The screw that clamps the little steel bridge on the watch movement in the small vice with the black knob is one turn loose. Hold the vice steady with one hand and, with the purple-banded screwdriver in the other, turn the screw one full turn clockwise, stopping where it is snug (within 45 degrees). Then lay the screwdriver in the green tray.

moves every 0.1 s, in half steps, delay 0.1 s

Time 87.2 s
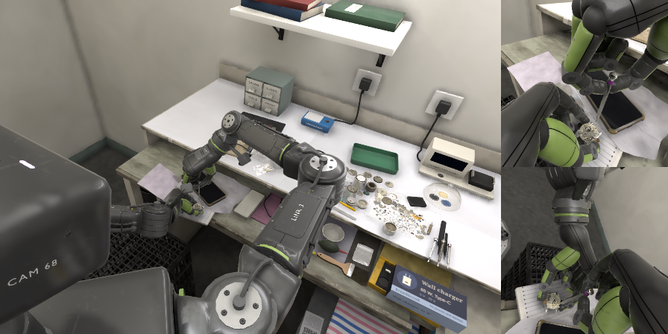C542 R472660406491600504409493458000t518537606i520552608m507544567r490542559l478541554e542603359 L470677402557574534551500414015t516475624i516435626m507456571r491459563l479461557e385620343

R497496496e496494503 L478478484t500506500i500494500e472512493
L468484474498498502500t499497500i499500500m500500504r499501502l500500502e464512491
L456490462495494505500i500505499m500500503r499500501l500500501e458520486
L447500451489490508500t500495500i500503500m500500503r500500502l500500502e456518484
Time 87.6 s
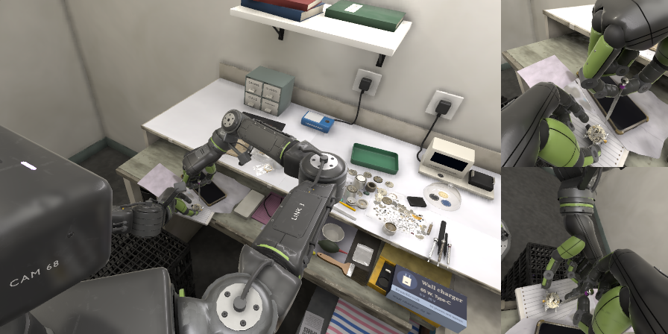C542 R472660406491600504409493458000t518537606i520552608m507544567r490542559l478541554e542602360 L464674398556575534552500415017t515477624i515432625m507456573r490460565l479461559e377623341

L444508446486486511500t500497500i500503500m499500500r500500501l501500500e469506490
L449516447480484514500i500502500m500500498r500500499l500500499e481496496
L461526457476480515500i500499500m500500501r500500501l500500501
L473534469474478513500m500500501r500500501l500500501
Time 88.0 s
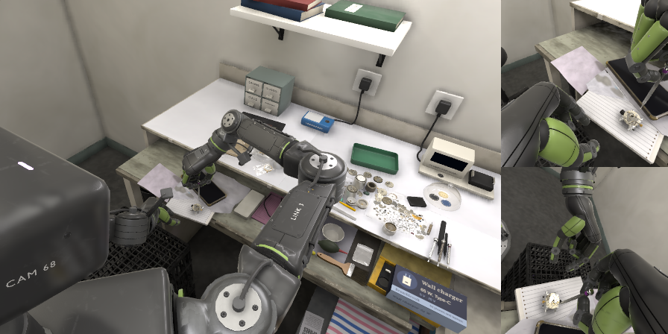C542 R472660406491600504409493458000t518537606i520552608m507544567r490542559l478541554e542602360 L453676388546584530561495421011t515473624i516436625m506456573r490460565l479461559e373623339

L490546480474478513500r500500501
L500552490474478513500
L507552496474478511500
L508552500474478511500e560542496
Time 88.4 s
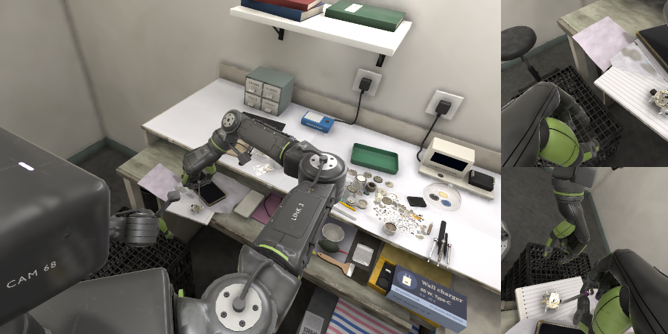C542 R472660406491600504409493458000t518537606i520552608m507544567r490542559l478541554e542602360 L450687384533592520574487434012t515472624i516434625m506456574r490460566l479461560e382628340

L509552502476480511500e561552488
L511550502480482510500e562548485
L514544507483486507500
L516534509489490504500
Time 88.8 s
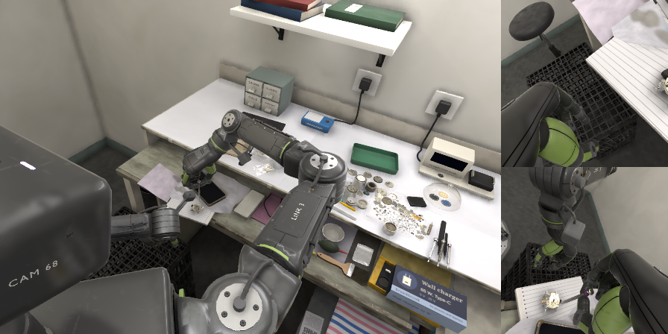C542 R472660406491600504409493458000t518537606i520552608m507544567r490542559l478541554e542602360 L453699384523597507584483448012t515472624i516434625m506456574r490460566l479461560e395638337

L509518506
hold
L498498498
hold
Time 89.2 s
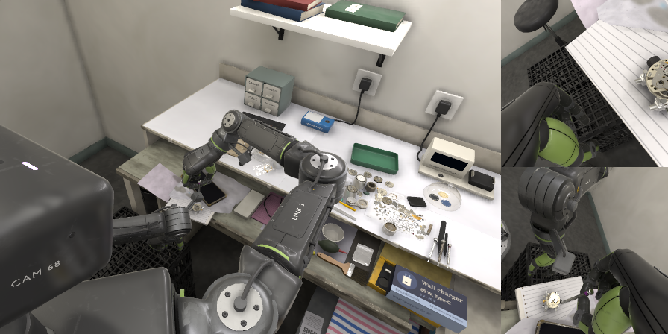C542 R472660406491600504409493458000t518537606i520552608m507544567r490542559l478541554e542602360 L454703385522597504586483452012t515472624i516434625m506456574r490460566l479461560e398638337

hold
hold
L500498500
L500498500
L500498500
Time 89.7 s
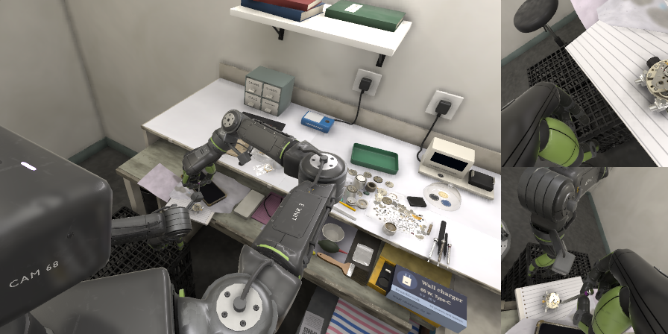C542 R472660406491600504409493458000t518537606i520552608m507544567r490542559l478541554e542602360 L454703386522597504586483452012t515472624i516434625m506456574r490460566l479461560e399638337

hold
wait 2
R500490498 L491466485506500499500t500497500i500502500r500500499
R500482498 L485436476515500495500m500500498r500500498l500500498
R497478496 L487428478523500491500m499500500r500500499l500500499
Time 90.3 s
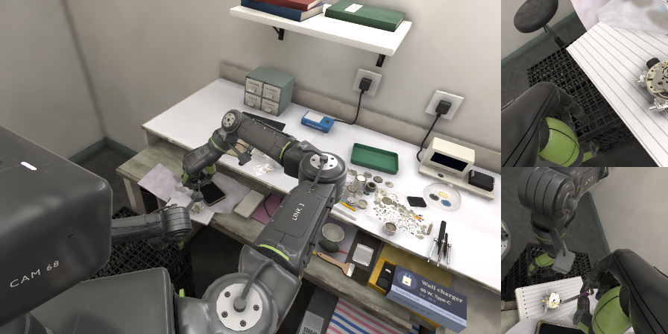C542 R472659406491600504409493458000t518537606i520552608m507544567r490542559l478541554e542601359 L454698384523597507586484451010t515471624i516435625m506456574r490460566l479461560e394637337

R497480495 L493434485529500490500t500498499i500503499m500500499r500500499l500500499
R499480496 L498438490532500487500m500500501r500500501l501500501e466484505
R500482498 L500442492532500487500t500498500m500500499r500500499l501500500
R500488498 L501444496532500487500t500499500m500500498l500500499
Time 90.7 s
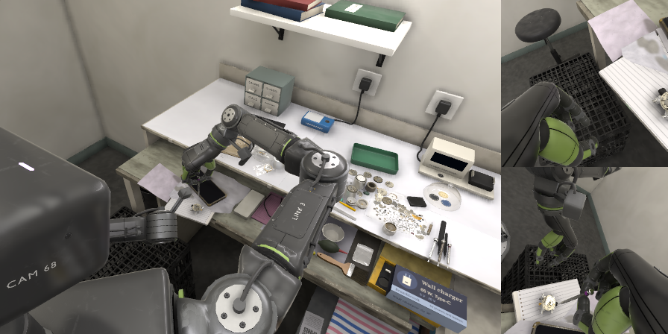C542 R472655406491600504409493458000t518537606i520552608m507544567r490542559l478541554e542600359 L453686382530592525584487448007t515468624i516437625m506456573r490460565l479461559e387635338

L504446497534500487500r500500498l500500498
L509450504534500487500
L515456511530500488500m500500499
L523462524528502488500r500499499e510508498
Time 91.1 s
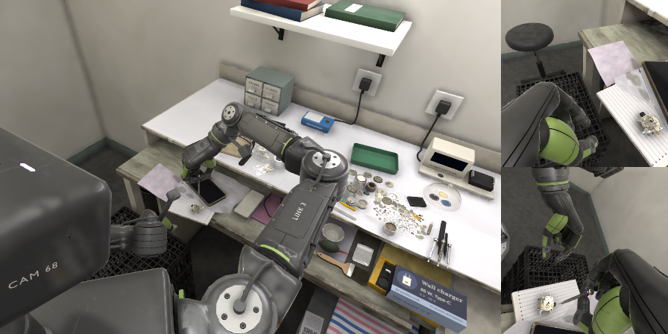C542 R472654406491600504409493458000t518537606i520552608m507544567r490542559l478541554e542600359 L454674383538580546583492445005t515467624i516438624m506456571r490460563l479461557e383634338

L531468531528502488500e518528490
L534472536528502488500e523542483
L536472538528504488500e527544480
L535472540528504488500e531542480
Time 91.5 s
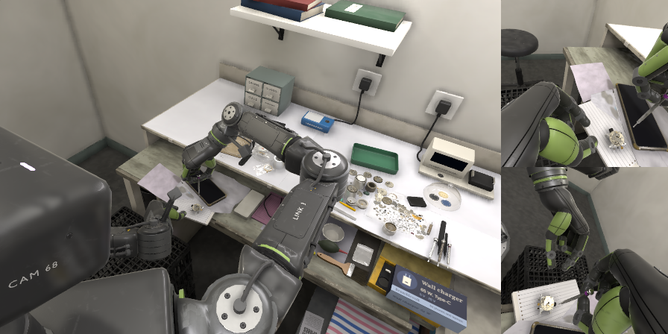C542 R472654406491600504409493458000t518537606i520552608m507544567r490542559l478541554e542600359 L461667391545565561582496443005t515467624i516438624m506456571r490459563l479461557e386639336

L532476538526502489500e530530486
L521484522517502493500l500499499
hold
hold
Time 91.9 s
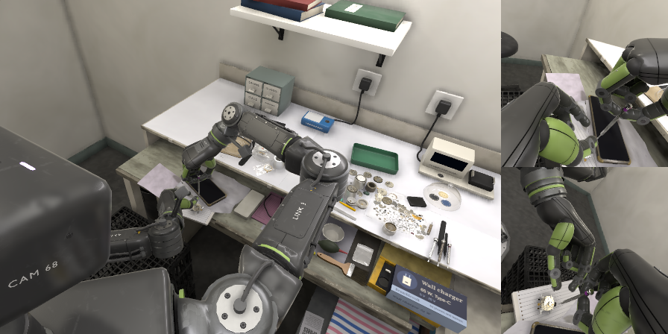C542 R472654406491600504409493458000t518537606i520552608m507544567r490542559l478541554e542600359 L468662399551551569581500441005t515467624i516438624m506456571r490459562l479461557e391645333

hold
hold
hold
L498500498
hold
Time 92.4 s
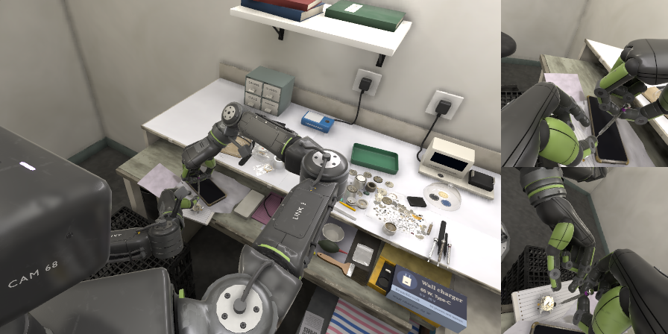C542 R472654406491600504409493458000t518537606i520552608m507544567r490542559l478541554e542600359 L468662399551550570580500441005t515467624i516438624m506456571r490459562l478460556e391645333

hold
hold
L505496503i500498501m500500503r500501504l501501503
L510494508i500499500m500500502r500501502l501501502
L512494510t500499500m500500501r499500500l500500501
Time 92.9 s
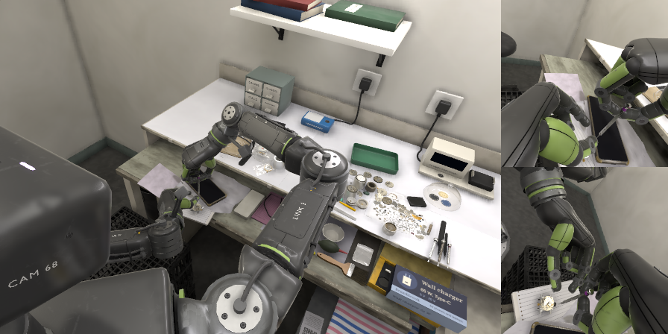C542 R472654406491600504409493458000t518537606i520552608m507544567r490542559l478541554e542600359 L469662400551550570580500441006t515467624i516437625m506456572r490460565l479461558e392644334

L510496510i500501500m500500498r500500498l500500499
L510496510
L506496509r500500499l500500499
L503496504t500501501i500501501m500500503r500500503l500500502
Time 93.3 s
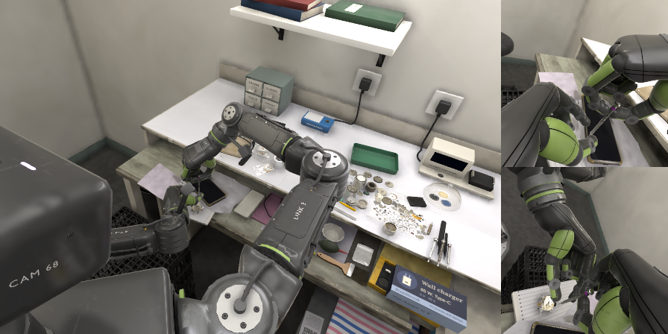C542 R472654406491600504409493458000t518537606i520552608m507544567r490542559l478541554e542600359 L471662402551550570580500441005t515467624i516437625m506456571r490460563l479461557e395644334

Lt500499500i500501500m500500503r500500502l500500502
Lt500501500i499500500m500500503r500500502
Lt500501500i500501500
Lt500497500i500504500
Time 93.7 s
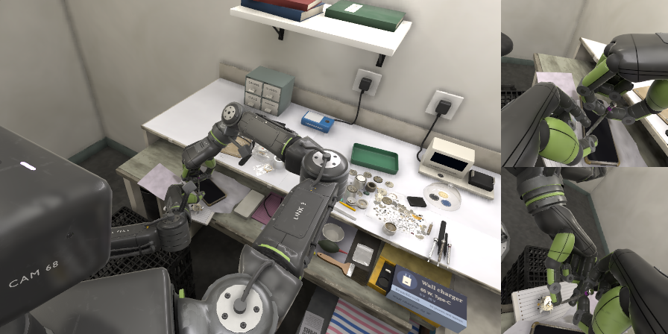C542 R472654406491600504409493458000t518537606i520552608m507544567r490542559l478541554e542600359 L472661403551550570580500441005t515467624i516438625m506457574r490460566l478461559e395644334

hold
Li501505500
Lt500497500i501505500
Lt499497500i500505500
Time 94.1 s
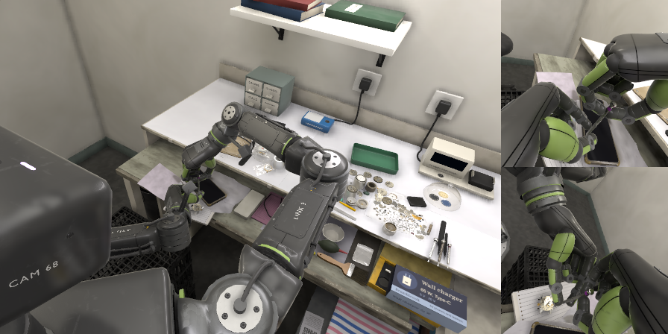C542 R472654406491600504409493458000t518537606i520552608m507544567r490542559l478541554e542600359 L472661403551550570580500441000t516463624i517444626m506457574r490460566l478461559e395644334

Li500505500
Lt500501500i500502499
Lt501497499i501505498m500500498r500500499l501500499
Rt500502499i500498499m500500501r500500501l501500501 Li501504498m500500497r500500497l501500498
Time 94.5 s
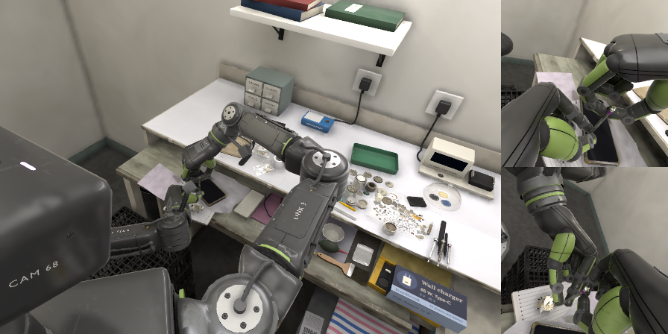C542 R472654406491600504409493458000t518538606i520550607m507544567r490542559l478541554e542600359 L472661403551550570580500441000t515464624i516448626m506457574r490460566l478461559e395644334

Lt501491498i501504499m500500497l500500497
Rt500502499i500498499 Lt500492499i500502499m500500497r500500497
Rt500503499m500500499r500500499l500500499 Lm500500497r500499498l500499498
Ri500497499m500501498 Lr500499498
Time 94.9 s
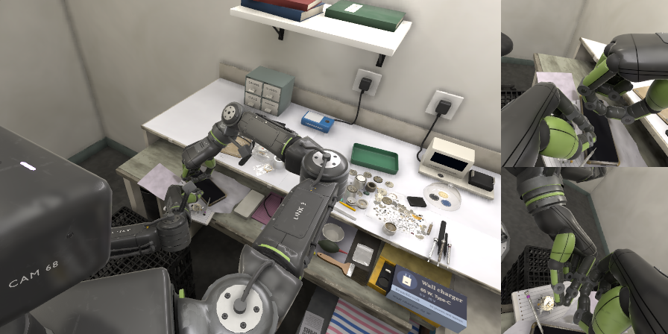C542 R472654406491600504409493458000t518539606i520550607m507544568r490542560l479540555e542600359 L472661403551550570580500441000t515460624i517449625m506456570r490460562l478460556e395644334

Rt500504498i500496498r500500498l500500498
R498496498m500500498 L495496495
R498488498t500501499i500500499m500500501r499500500l500500501 L485484478t501500499i500501500m500500501r500500501l500501501
R499482496500502500500t500497500i499506500m500500502r500498503 L472472463t501507500i499492501m500500503r500500502l500501503e470496502
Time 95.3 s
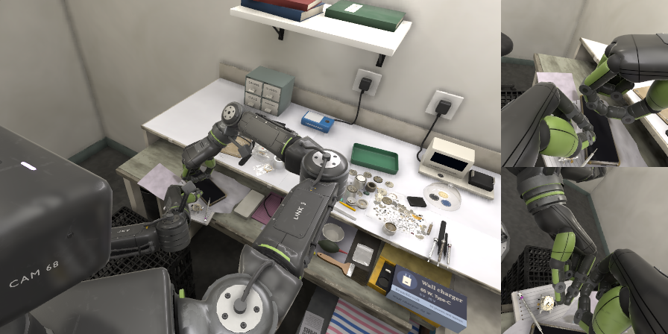C542 R472654406491600504409493458000t518539606i519550607m507544565r490542558l479540553e542600359 L471661402551550570580500441000t515460624i517448625m506456569r490459561l479460555e395644334

R499488494500516498500t500494502i499510501m500499507r500499507l500499506 L458468455t501512500i499487500m500500505l501502503e457494500
R501500494499530496500t500495501i499509501 L449468457t500511500i499487499r500500502l501501503e450496496
R501504496497538496500m499500505 L435470460r500500502e439498492
R501504494498538498500 L424472464r500500502e428496488
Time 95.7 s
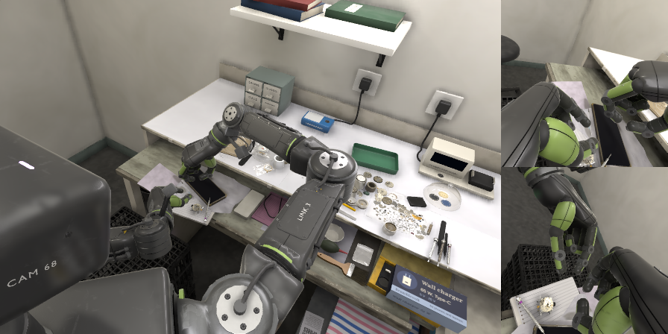C542 R472653405493600504403494476003t518534607i518560608m506543573r490541565l478539559e546598356 L460654392551550570580500441011t515472624i515435625m506456574r490459564l479462559e382643333

R501504494498538498500t500499500m500500502r500500501 L418474469499500496500r500500502l500499501e423494483
R501502494497538496500m500500501 L420474477496504493500e418492476
R501504494497538496500 L432478487491508487500r500501501e421492473
R501504494498538498500 L448480496488512482500e431490471
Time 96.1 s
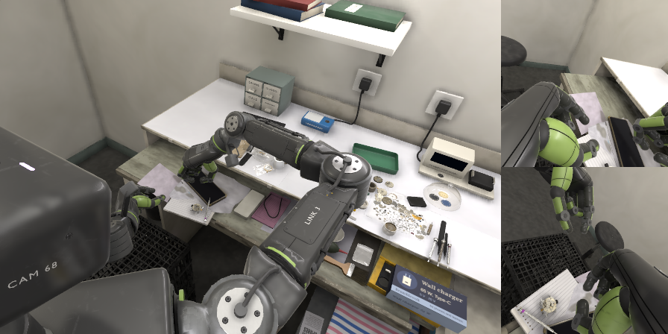C542 R473654405496600503400496501004t518533606i518561608m506543574r490541566l478539559e550597353 L445649388554550567579496439012t515472624i515434625m506456574r490459566l479461560e369642330

R501504496498538498500 L464482505485514478500
R501504496498538498500 L474482511485516475500
R501504496498538498500e510480488 L478484515482518473500
R501502494498540498500 L478486515482518471500
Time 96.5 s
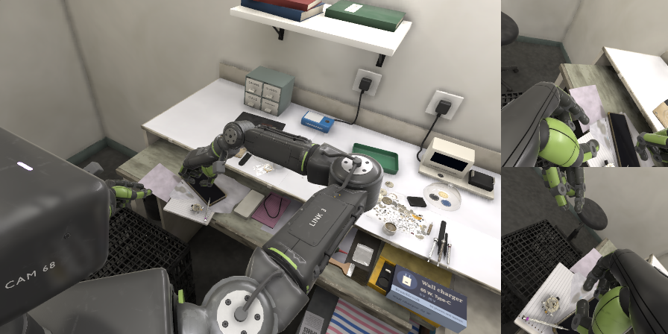C542 R473655404497600502404497529004t518533606i518561608m506543574r490541566l478539559e554594350 L439646389569546555570476433012t515472624i515434625m506456574r490460566l479461560e356640324

R501502494498538498500 L478484513482518473500
R501504496498538498500 L478486513482518473500
R501504496498538498500 L478486515484518473500e465482478
R501504494496540499500 L480486514482520471500
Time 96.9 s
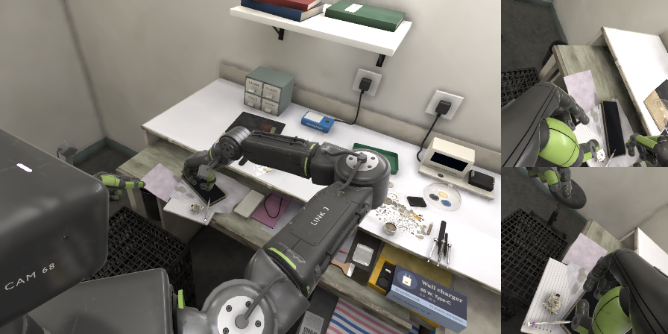C542 R474656403498600501418498558004t518533606i518561608m506543574r490541566l478539559e555589348 L435643393586535537551451429012t515472624i515434625m506456574r490460566l479461560e345637318

R501502496496540499500 L480484514482520471500
R501502496498538498500 L480486514482518473500
R501504496498538500500e502512502 L478488513482518473500
R503504495498540500500 L480486512482518473500
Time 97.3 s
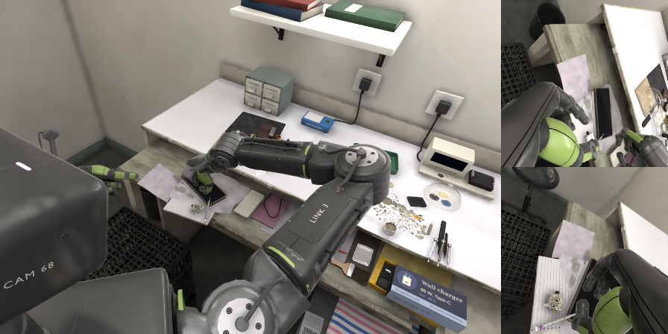C542 R474657402499600499435500576004t518533606i518561608m506543574r490541566l478539559e555588348 L432640395595522522531434431012t515472624i515434625m506456574r490460566l479461560e342635316

R503504495496540501500 L482488514482518473500
R501502494496538501500 L482486514482518471500
R501504494498538500500 L482488514482518471500
R501502494498538502500 L484488511482518473500
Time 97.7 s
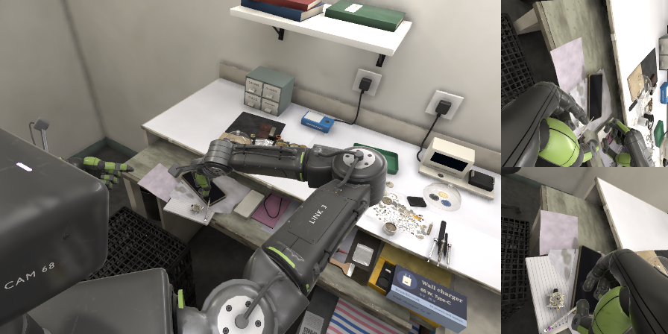C542 R475659402497600497460502591004t518533606i518561608m506543574r490541566l478539559e554590349 L428637398600503508507421439012t515472624i515434625m506456574r490460566l479461560e342635316

R503502493498538502500 L484488511482518473500
R503504493498538500500 L484486511484518471500
R501504494498538502500 L484488513484518471500
R501504496498538502500e477494517 L486488511485516475500
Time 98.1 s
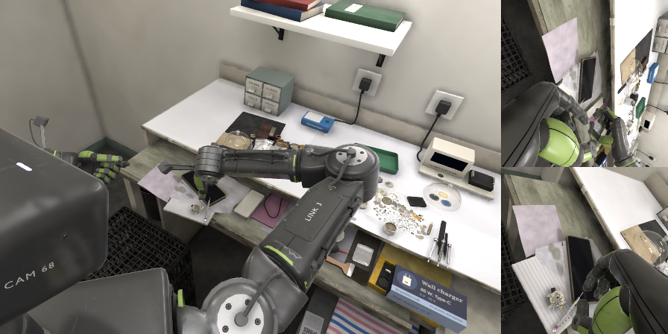C542 R475660401494600497487503599004t518533606i518561608m506543574r490541566l478539559e552590351 L424633401598482495482415450012t515472624i515434625m506456574r490460566l479461560e347638319

R503504493496538503500 L491490506489510484500
R503502493498538502500
R502502491498538502500
R501502494498536502500
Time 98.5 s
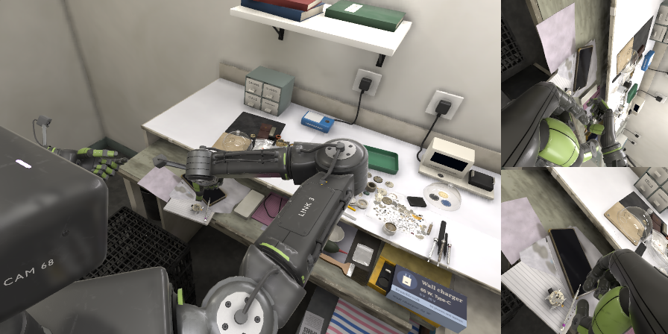C542 R476661400490599497519504598004t518533606i518561608m506543574r490541566l478539559e547590355 L423632402596472491471414458012t515472624i515434625m506456574r490460566l479461560e351638322

R501504494498538502500
R503504493498538502500
R503504493498538502500e473500516
R503504493500538502500
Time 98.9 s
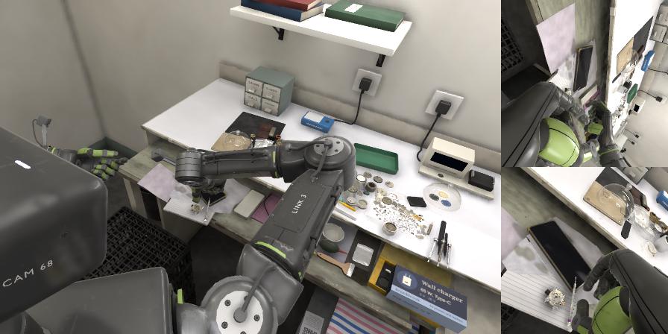C542 R476662399488599499543506590004t518533606i518561608m506543574r490541566l478539559e543590358 L423632402596472491471414458012t515472624i515434625m506456574r490460566l479461560e351638322

R501502494500538502500
R501502494500536502500
R503504493500536502500
R503504493501538504500e476500511
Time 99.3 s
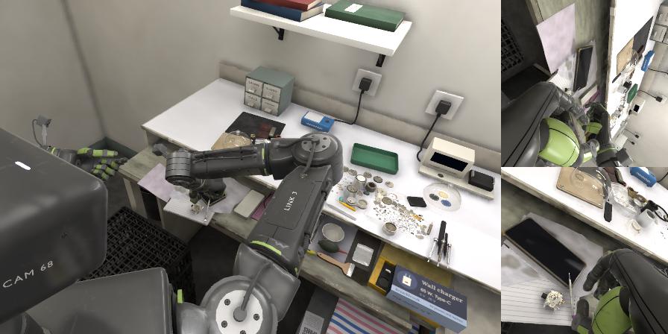C542 R477664398486599503569507572004t518533606i518561608m506543574r490541566l478539559e537591361 L423632402596472491471414458012t515472624i515434625m506456574r490460566l479461560e351638322

R502504491501538504500
R500502492500536502500
R501502494500536502500e476500511
R501504494500538502500
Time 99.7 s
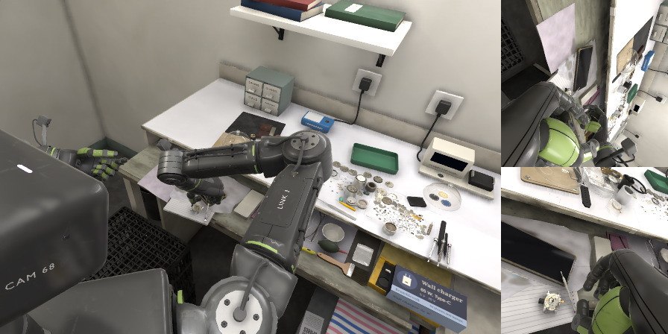C542 R477665397485599507584509553004t518533606i518561608m506543574r490541566l478539559e534592363 L423632402596472491471414458012t515472624i515434625m506456574r490460566l479461560e351639322

R503504493500538502500
R502504491501538504500e481504508
R503502493503538504500
R501502494502536502500
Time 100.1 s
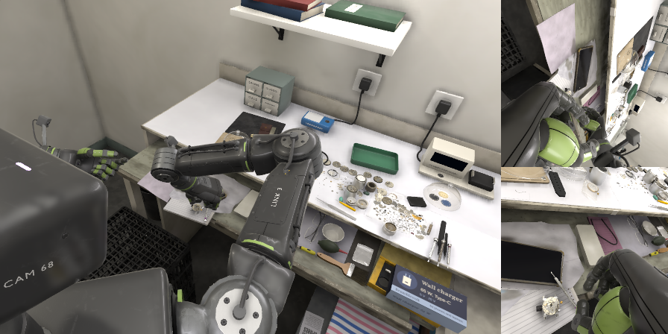C542 R477666396485598512596511527004t518533606i518561608m506543574r490541566l478539559e529592365 L423632402596472491471414458012t515472624i515434625m506456574r490460566l479461560e351639322

R500508492502532502500
R499512494502526502500e495550507
R497516496500518502500e505584505
R504524497500514502500e511598496
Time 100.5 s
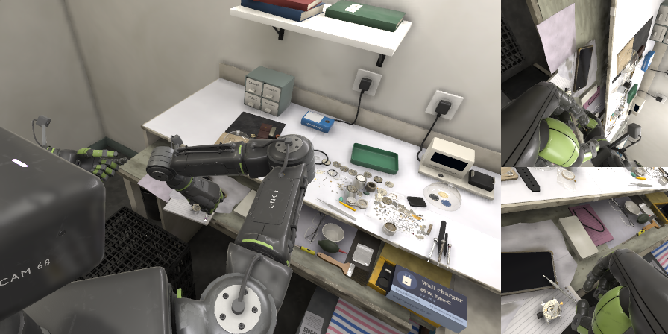C542 R477668396487598517599512505004t518533606i518561608m506543574r490541566l478539559e527597366 L423632402596472491471414458012t515472624i515434625m506456574r490460566l479461560e351638322

R505530497e507572495
R504526499502502500500
R500518498
hold
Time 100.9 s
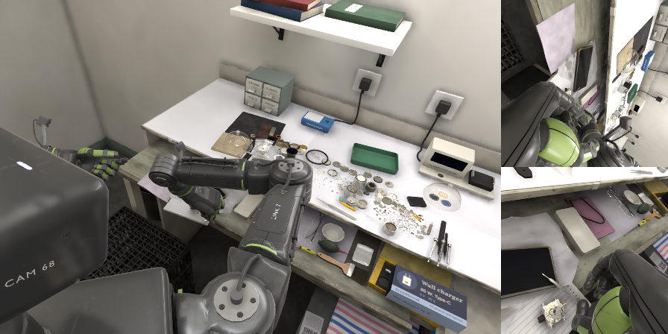C542 R478674396488598518599512501004t518533606i518561608m506543574r490541566l478539559e528612366 L423632402596472491471414458012t515472624i515434625m506456574r490460566l479461560e351639322

hold
hold
R501508494498498498500
R502518491495496497500
R503522493497496496500
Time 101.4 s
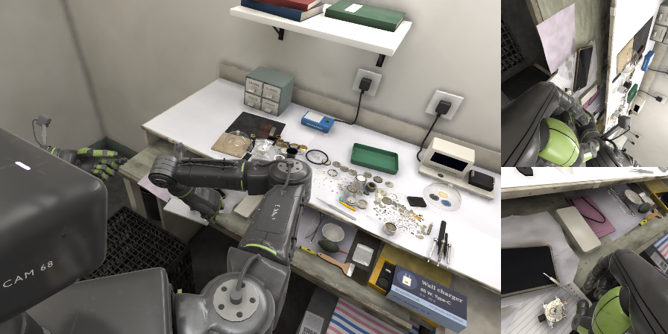C542 R478676395488598516599512502004t518533606i518561608m506543574r490541566l478539559e528613366 L423632402596472491471414458012t515472624i515434625m506456574r490460566l479461560e351639322

R501518496
R500514498
R500512498
R500510498
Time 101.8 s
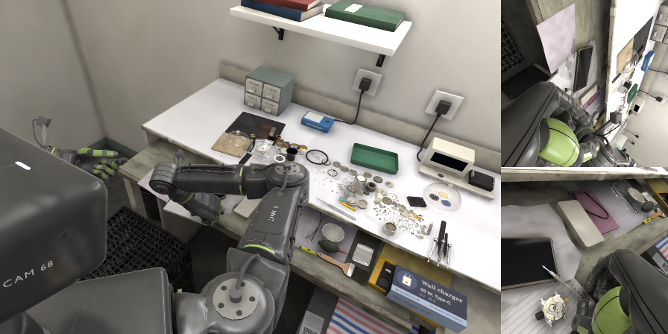C542 R478680395489598516599510503004t518533606i518561608m506543574r490541566l478539559e528615365 L423632402596472491471414458012t515472624i515434625m506456574r490460566l479461560e351639322

R500508498
hold
hold
hold
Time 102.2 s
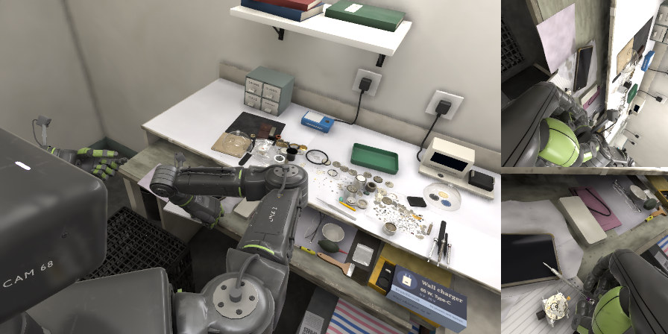C542 R478682395489598516599510503004t518533606i518561608m506543574r490541566l478539559e527616365 L423632402596472491471414458012t515472624i515434625m506456574r490460566l479461560e351639322

R500500498
R500502500
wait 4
R500500498i499501500
hold
R500502498i499501501
R500504498
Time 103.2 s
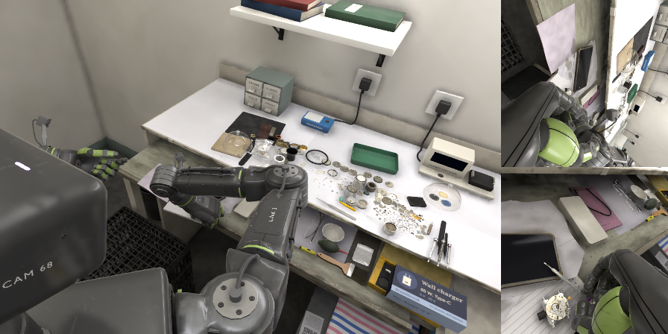C542 R478682395490598516599510503004t518533607i518561607m506543574r490541566l478539559e527616365 L423632402596472491471414458012t515472624i515434625m506456574r490460566l479461560e351639322

hold
R500504498
hold
hold
Ri499502502
hold
hold
hold
Ri499502503
hold
hold
hold
Ri499503503
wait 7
Ri499503502
hold
hold
hold
hold
hold
Ri499503503
hold
hold
hold
Ri499504502
hold
hold
R502506498
hold
